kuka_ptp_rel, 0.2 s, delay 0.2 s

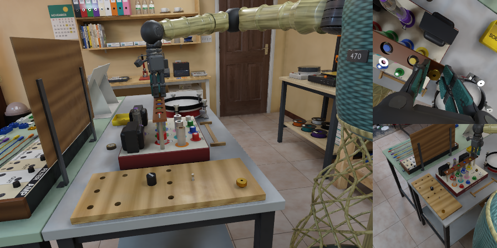R joints 100 68 76 107 -88 -85 -154, 694 -423 177, -1 0 -100, 21 -98 0, 33. Torso joints 677. Base. Camera 658 527 361, -7 -94 -33, -99 10 -6

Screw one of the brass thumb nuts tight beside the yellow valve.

PTP_REL {A1 -0.05, A2 -0.08, A3 -0.04, A4 -0.10, A5 -0.01, A6 0.08, A7 -0.02}
GRIP(13.4)
